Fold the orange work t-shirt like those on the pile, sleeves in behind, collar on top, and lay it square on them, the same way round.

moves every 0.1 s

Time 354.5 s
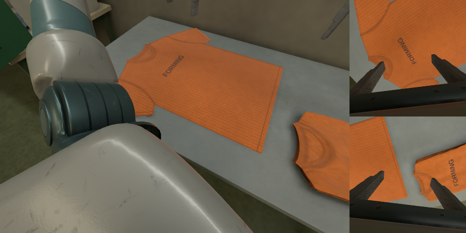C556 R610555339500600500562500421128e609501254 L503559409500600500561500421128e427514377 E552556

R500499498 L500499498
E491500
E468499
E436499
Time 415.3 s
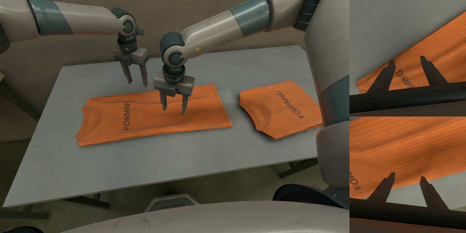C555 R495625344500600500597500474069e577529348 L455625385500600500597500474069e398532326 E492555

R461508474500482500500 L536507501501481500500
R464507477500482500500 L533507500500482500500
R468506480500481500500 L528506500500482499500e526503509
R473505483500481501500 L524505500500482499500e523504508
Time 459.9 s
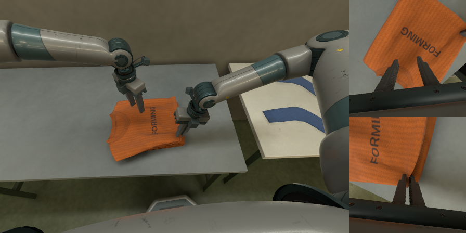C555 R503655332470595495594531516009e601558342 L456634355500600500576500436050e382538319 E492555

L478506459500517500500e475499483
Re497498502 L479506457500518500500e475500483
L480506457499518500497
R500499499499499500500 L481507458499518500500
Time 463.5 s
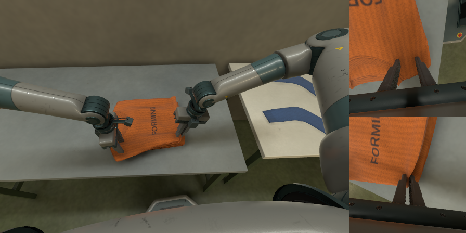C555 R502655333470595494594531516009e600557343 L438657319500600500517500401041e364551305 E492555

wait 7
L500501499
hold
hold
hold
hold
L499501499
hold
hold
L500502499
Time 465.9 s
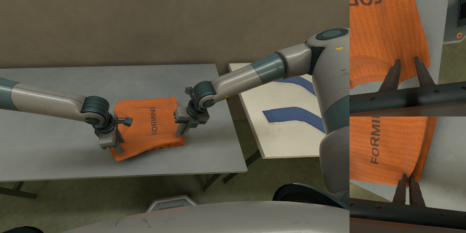C555 R502655333470595494594531516009e600557343 L438657319500600500517500401033e363552305 E492555

L499502503
L499502503500500501495
L499501504
L500501504501500501495
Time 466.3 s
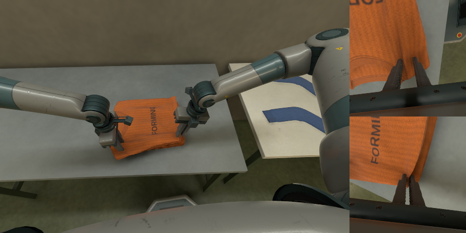C555 R502655333470595494594531516009e600557343 L438657320500600499517499401028e364552305 E492555

L500501504501500500500
L499501503501500500495
L499501504
L499501503501500500495
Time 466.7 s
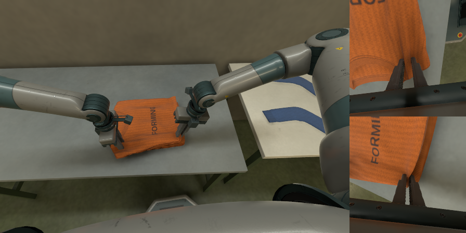C555 R502655333470595494594531516009e600557343 L438657321500600500516499401015e364551305 E492555

L500501504
L500501503501500500495
L499501504
L499501503500500501497
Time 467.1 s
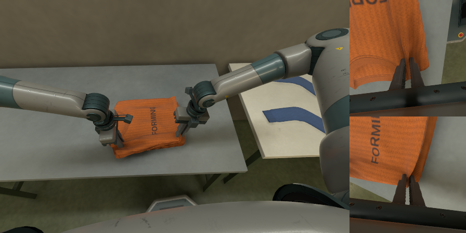C555 R502655333470595494594531516009e600557343 L437657322500600500516500401009e364551305 E492555

L499501504
hold
L500501502501499500500
hold
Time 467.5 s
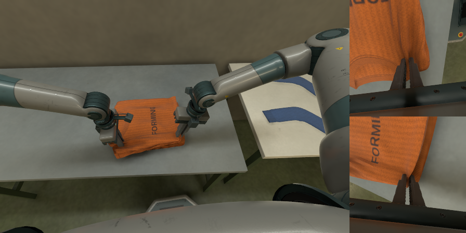C555 R502655333470595494594531516009e600557343 L437657323500600499516499401009e364551306 E492555

hold
L500501501501500500500
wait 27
L500502500
L500501500
hold
hold
hold
hold
hold
hold
hold
hold
hold
hold
L500502500
hold
L500501500
hold
hold
hold
hold
hold
hold
hold
L500500501
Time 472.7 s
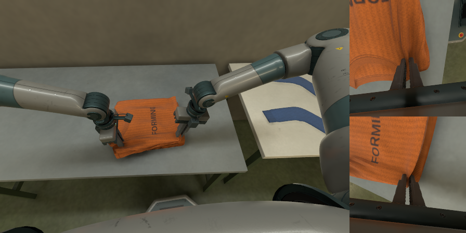C555 R502655333470595494594531516009e600557343 L437657323500600500517500401009e364551305 E492555

L500497503
L500493505
L500488508
L500483510
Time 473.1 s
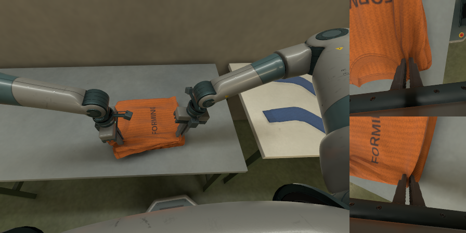C555 R502655332470595494594531516009e601557343 L437655325500600500517500401008e364550305 E492555

L501479512500500500495
L501477514
L501476516
L501477518
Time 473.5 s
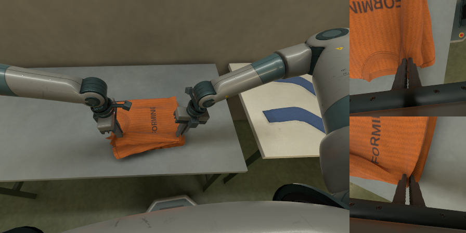C555 R502655332470595494594531516009e601557343 L437648330500600500517500401004e364545305 E492555

L501478518
L501481516501500500500
L502484514
L502489510
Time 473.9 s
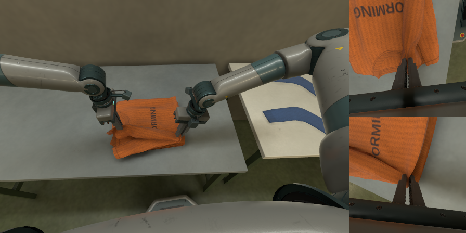C555 R502655332470595494594531516009e601557343 L438641336500600500517500401004e365541306 E492555

L501492507
R501500499 L500496503
hold
hold
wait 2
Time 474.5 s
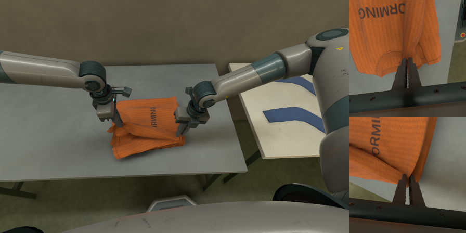C555 R502655332470595494594531516009e601557342 L438640337500600500517500401004e366540306 E492555

R501499499501500499510
R502499499501500497513
R503499499501500496500
R504499500501500495510
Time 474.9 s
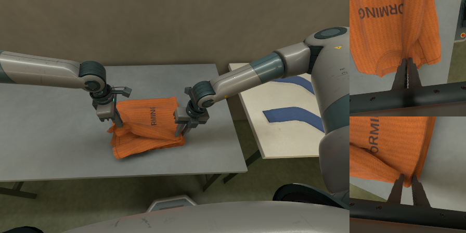C555 R503655332473596495595528516032e599557343 L438640337500600500517500401004e366540306 E492555

R505499500501500495500
R506499500501500495509
R508498500502500494500
R509497500502500493509
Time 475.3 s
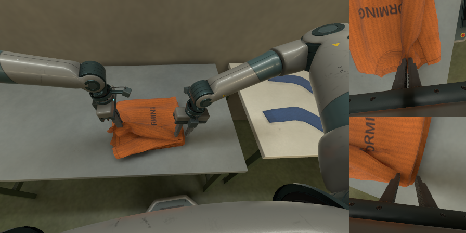C555 R505655333479598497596521516050e597555344 L438640337500600500517500401004e366540306 E492555

R510495500502500491500 L501499499
R509493500501500491500 L501498500499500500500
R506489500502500492500 L502497502498500500500
R503484500502500493500 L503495503497500500500e506495505
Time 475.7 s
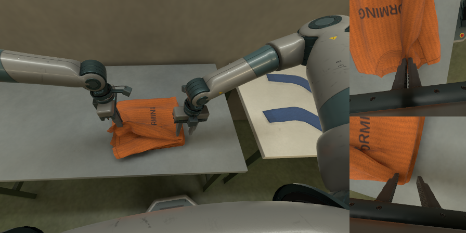C555 R508652333488599499598512517050e593551346 L438640338500600499517499401004e366540307 E492555

R501479498503500494500 L505494505497500500500
R500474498503500494503e485477505 L506492506496500499500
R500474496503500494500e484475505 L507491508494500499500
R499476496503500495496 L508489509493500499500
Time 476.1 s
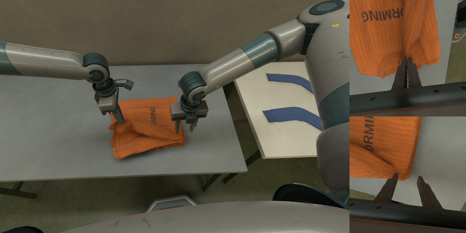C555 R508644333495600502598504517053e588545348 L440638340501600493517493402004e369538309 E492555

R496482494503500496500 L510489511493500499500
R493487491503500498496 L510488511493500499500
R487490486504500499500 L510488512492500499500
R481490481504500500496 L510487512492500499500
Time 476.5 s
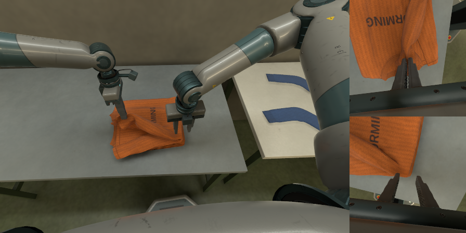C555 R505640329498600506599501517041e582541349 L443634344502599484516484403004e373538312 E492555

R474491477504500500500 L510487512492500498500
R469492475504500500497 L510488511492500498500
R464493472504500501500e448500506 L509489511492500498500
R462494472504500501496 L509489510493500499500
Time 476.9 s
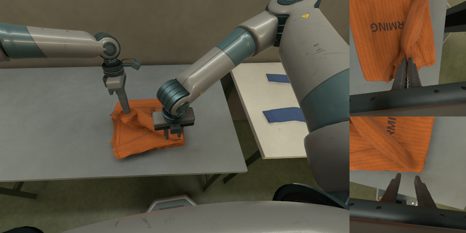C555 R496638322498599511599500517038e567540351 L446631348504597476516476404004e379538316 E492555

R461495474504500501500 L508490509494500499500
R461495477504500500496 L508490508494500499500
R462496481504500500500 L507492506495500500500
R463498486504500500496 L505494505496500500500
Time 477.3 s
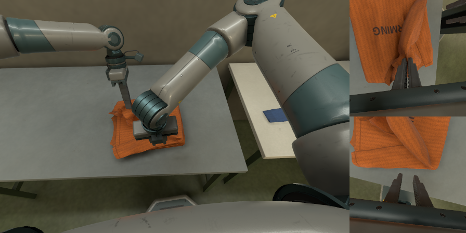C555 R481635314498599516599500517026e548540351 L449627352505595468516468407004e383538319 E492555

R464501491503500501500 L504495503
R464504496504500501496 L503496502498500500500
R462507498504500501500e462505493
R459511499504500501496
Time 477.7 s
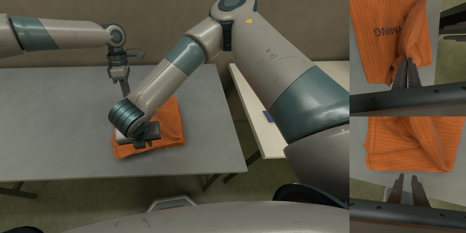C555 R468637313497598520599499517018e533542349 L449626353505594466516466407004e386539320 E492555

R458514500504500501500
R458517501504500501496
R460518501504500502500
R462518501504500502496 L501499499
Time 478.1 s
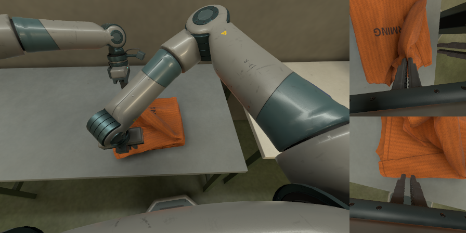C555 R456643313497597524599499516014e520547345 L450627353505594466516466407004e386539321 E492555

R466516501504500502500
R471515501504500501500
R478511501504499501500
R485507500504499501500
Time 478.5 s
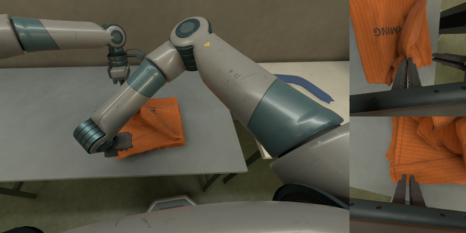C555 R445649314496596528599499516009e510551341 L450627353505594466516466407004e386539321 E492555

R492503499
R497501499502500501503
R500500500501500501503
R501500500501500501496
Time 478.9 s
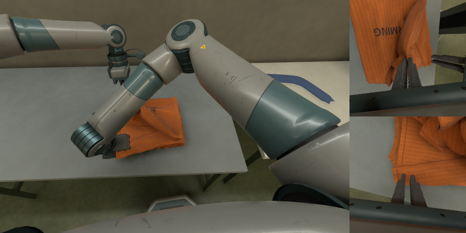C555 R442650314495595531599500517012e508552340 L450627353505594466516466407004e386539321 E492555

hold
R501499499
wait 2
R501501500
R501503502
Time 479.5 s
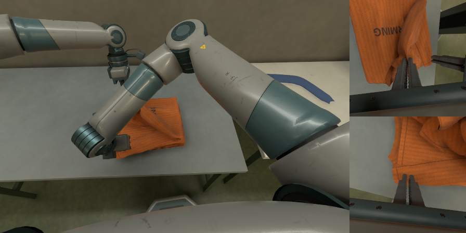C555 R442650314495595531599500517007e508552340 L450627353505594466516466407004e386539321 E492555

R500508505
R499511508499500500500
R498514509
R497514509
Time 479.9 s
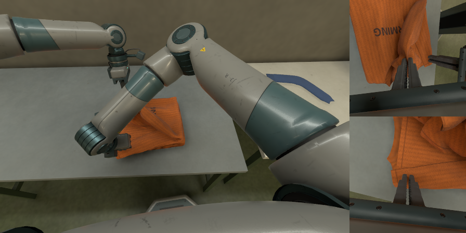C555 R442653316495595530599500517007e508554340 L450627353505594466516466407004e386539321 E492555

R498512507
R499508505
R500504502500500500497
hold
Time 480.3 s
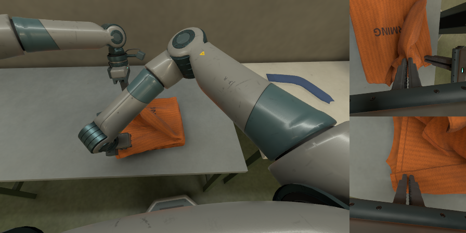C555 R441657318495595530599500517000e509557340 L450627353505594466516466407004e386539321 E492555

R501500500500501500508
hold
R501499499
hold
hold
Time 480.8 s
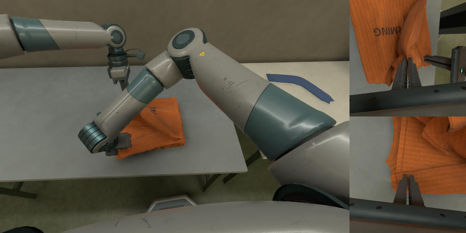C555 R441657319495595530599500516006e508557340 L450627353505594466516466407004e386539321 E492555

hold
hold
R501500500
R501501500
hold
R501501500
R501501500
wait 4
R501501501
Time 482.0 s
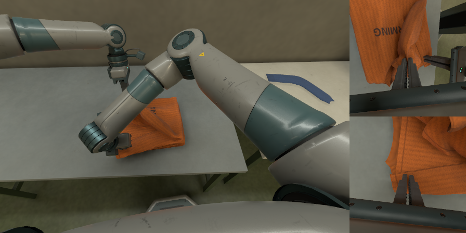C555 R441658319495595530599500516006e508557340 L449627353505594466516466407004e386539321 E492555

R501500502
R501500504
R501500505
R501500506
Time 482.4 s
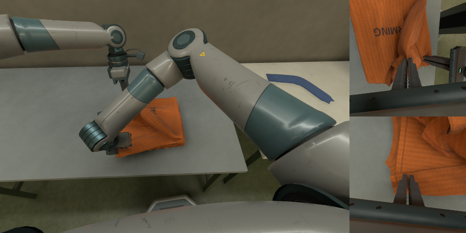C555 R441658320495595530599500516006e509557340 L449627353505594466516466407004e386539321 E492555

R501499507
R501499508
R501499508
R501499508
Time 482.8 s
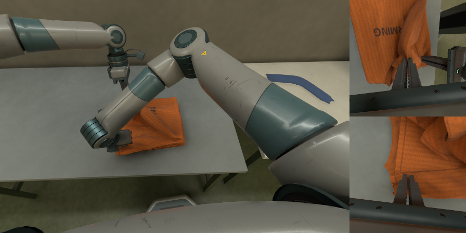C555 R441658322495595530599500516006e510557341 L450627353505594466516466407004e386539321 E492555

R501499508
R501498508
R501499507
R500499507
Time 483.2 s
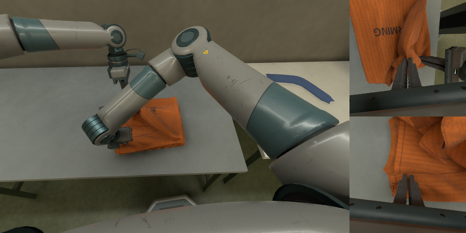C555 R441658325495595530599500516006e511557341 L450627353505594466516466407004e386539321 E492555

R500499508
R501500508
R501501509
R501501508
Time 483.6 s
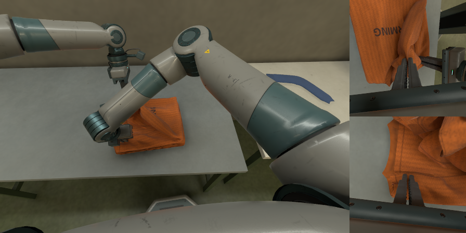C555 R441658328495595530599500516006e512556342 L450627353505594466516466407004e386539321 E492555

R501501508
R501501508
R501500507
R501499506
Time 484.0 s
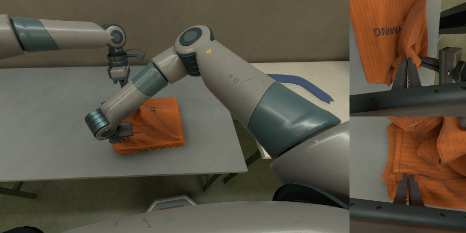C555 R441658331495595530599500516006e513556342 L449627353505594466516466407004e386539321 E492555

R501499505
R501499504
hold
hold
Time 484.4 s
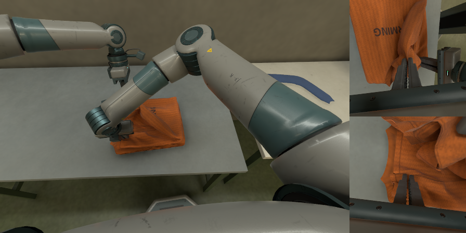C555 R441658332495595530599500516006e514556342 L450627353505594466516466407004e386539321 E492555

R501500500
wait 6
R501500499
R501500498
R501500496
R501501494
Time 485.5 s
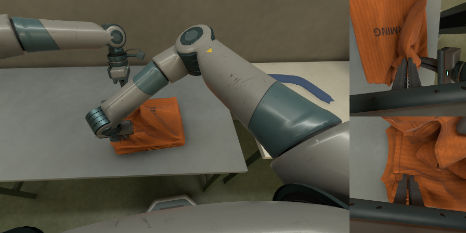C555 R441658332495595530599500516006e514556342 L449627353505594466516466407004e386539321 E492555

R501501493
R501501492
R500502491
R500502491
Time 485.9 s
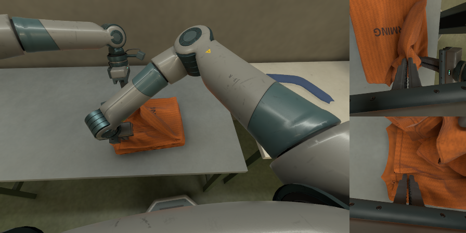C555 R440658330495595531599500516006e513556342 L449627353505594466516466407004e386539321 E492555

R501502490
R501502491
R501502492
hold
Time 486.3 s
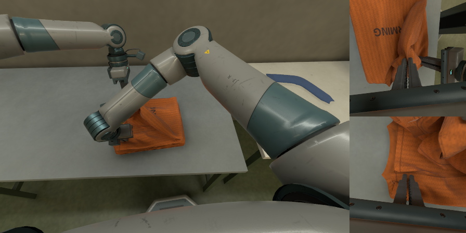C555 R440658329495595531599500516006e512557342 L449627353505594466516466407004e386539321 E492555

R501502495
hold
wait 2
R501499496
R501495495499499500503
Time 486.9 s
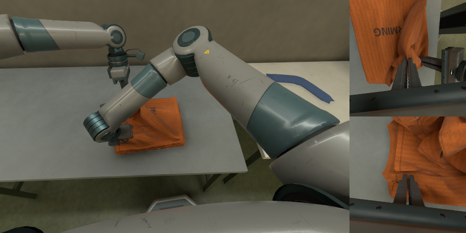C555 R440658328495595530599500516006e512557342 L449627353505594466516466407004e386539321 E492555

R501488494
R502481495
R502477495
R503477494500499500512
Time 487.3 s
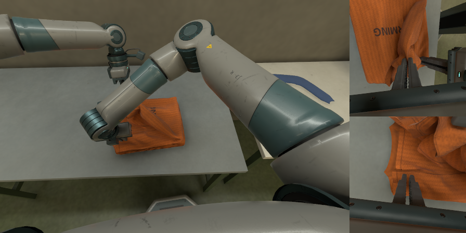C555 R441652327495595530599500517020e512553342 L450627353505594466516466407004e386539321 E492555

R506477492499500500500
R512477490497500500510
R521477487496500499500
R530476485495500499510
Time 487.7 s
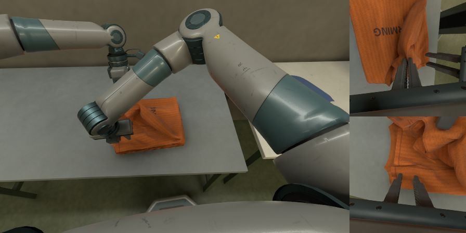C555 R445644323495596527599500517040e516548344 L450627353505594466516466407004e386539321 E492555

R538477483495500499500
R544477483495500499510
R548477483495500499500
R550479485495500499510
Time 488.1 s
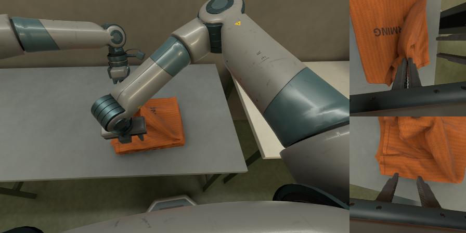C555 R457638319496597522599500517050e526542347 L449627353505594466516466407004e386539321 E492555

R549481488495500499500
R548483492495500499509
R546485496495500498500
R545486500496500498508
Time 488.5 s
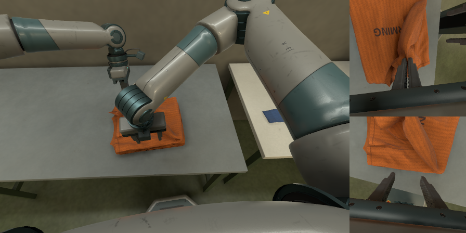C555 R475631316496599516598501517077e541538350 L449627353505594466516466407004e386539321 E492555

R545487503496500499500e549487502
R547488504496500499509
R549488505496500499500
R551488506496501499508
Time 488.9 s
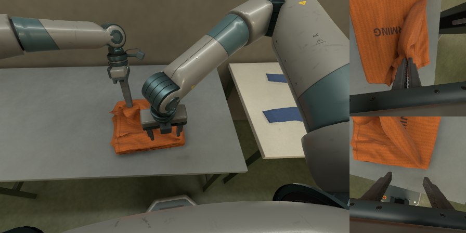C555 R491627318497599512598501518094e559533351 L449626353505594466516466407004e386539320 E492555

R551489507497501499500
R550489508497500499509
R548490508496500499500e562492486
R546491508496500499508e558492483
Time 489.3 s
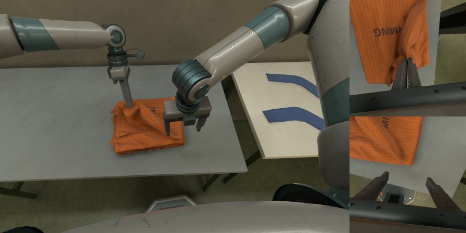C555 R508623321498600507599501517111e581531348 L449626353505594466516466407004e385539320 E492555

R542492507496500498500
R538492507497500499509
R533493506497500499500
R528494505496500499508
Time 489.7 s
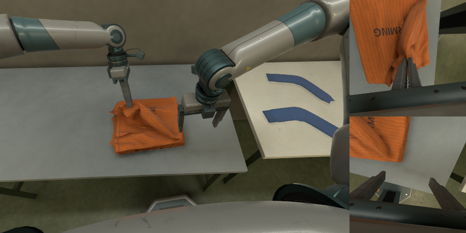C555 R520621323498600503598501517128e598529342 L449626353505594466516466407004e385539320 E492555

R521496503496500498500
R514497502
R507498501498500499500
hold
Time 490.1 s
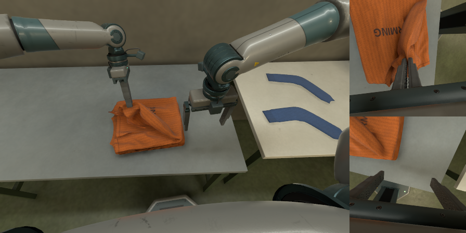C555 R525620325500600500598500517128e605529339 L449626353505594466516466407004e385539321 E492555

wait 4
R499500499
hold
hold
hold
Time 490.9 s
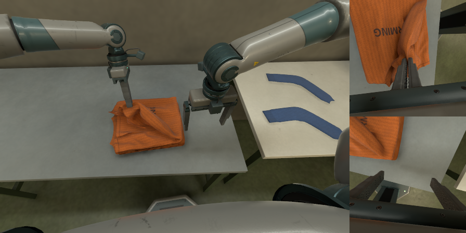C555 R525620325500600499598500517128e605529339 L449626353505594466516466407004e385539320 E492555

L499500499501500500500
L498502499502500500500
L497504498504500500500
L496506498505500500500
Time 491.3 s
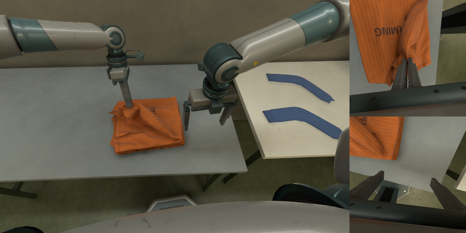C555 R525620325500600499598500517128e605529339 L449627353505595468516468407004e384539320 E492555

L493509498508500501500e492497495
L492512498510500501500
L490515498512500502500
L489517497514500502500
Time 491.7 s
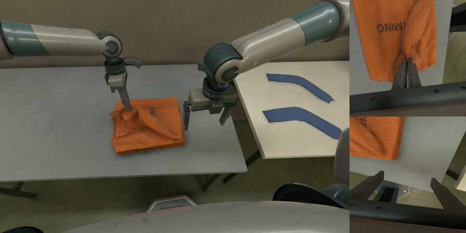C555 R525620325500600499598500517128e605529339 L446632352503598480516480403004e380538317 E492555

L488518497515500502500
L489518496516500502500
L489518495516500502500
L489518493516500502500
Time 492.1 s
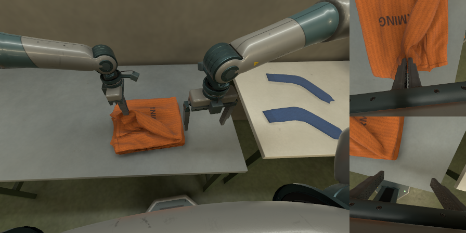C555 R525620325500600499599500517128e605529339 L442639351500600499517499401004e375538314 E492555

L489519491516500502500
L489519489516500502500e486508490
L491518486516500503500
L493515485516500502500
